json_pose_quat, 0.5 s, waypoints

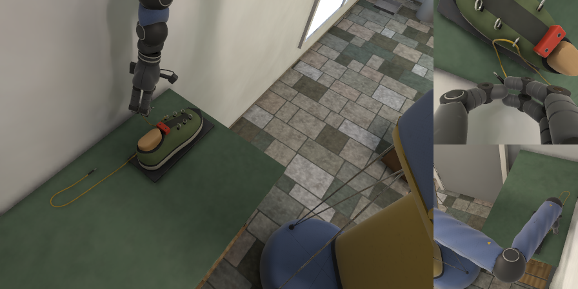R 805 -334 122, 22 17 -96, 10 98 20, 0, tips 0 -7 159, 15 6 161, -15 5 159. Base. Camera 585 218 792, -2 -54 -84, -100 -4 5
{"arm": {"position": [0.805, -0.334, 0.122], "rotation": [0.106, 0.059, 0.988, 0.094], "gripper": 0.000, "thumb": [0.000, -0.007, 0.159], "index": [0.015, 0.006, 0.161], "middle": [-0.015, 0.005, 0.159]}, "base": [0.000, 0.000, 0.000]}

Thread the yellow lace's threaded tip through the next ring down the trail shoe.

{"arm": {"position": [0.754, -0.353, 0.129], "rotation": [0.200, 0.051, 0.947, 0.245], "thumb": [0.000, -0.005, 0.157], "index": [0.015, 0.003, 0.159], "middle": [-0.015, 0.004, 0.159]}}
